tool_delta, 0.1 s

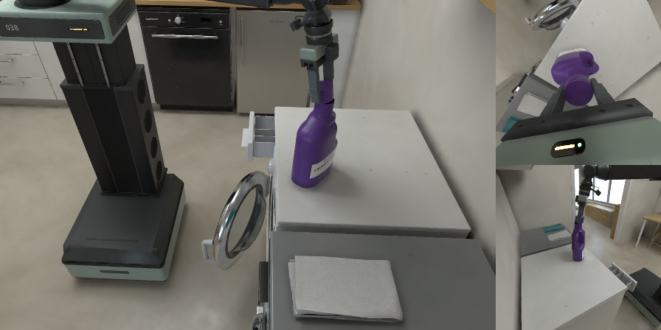R 208 504 838, 19 98 -7, 63 -7 78, 56. Camera 1656, 1 68 73, 100 -1 0

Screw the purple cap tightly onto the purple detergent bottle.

R498501501500500500490
